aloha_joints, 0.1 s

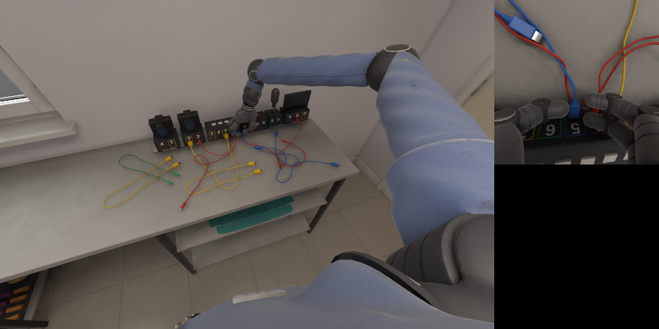R joints 89 41 -102 86 -61 -1 44, 910 -253 52, 20 18 -96, -4 98 17, 20, tips 0 -22 158, 15 21 160, -15 21 160. Torso joints 772. Base. Head -19 49. Camera 133 -32 725, 62 -21 -76, -32 -95 0
[1.550, 0.724, -1.788, 1.507, -1.071, -0.022, 0.762, 0.13, 0.000, -0.022, 0.158, 0.015, 0.021, 0.160, -0.015, 0.021, 0.160, 0.772, 0.000, 0.000, 0.000, -0.325, 0.851]

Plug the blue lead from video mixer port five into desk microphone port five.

[1.570, 0.761, -1.774, 1.583, -1.108, -0.040, 0.813, 0.13, 0.000, -0.022, 0.158, 0.015, 0.021, 0.160, -0.015, 0.021, 0.160, 0.772, 0.000, 0.000, 0.000, -0.325, 0.851]
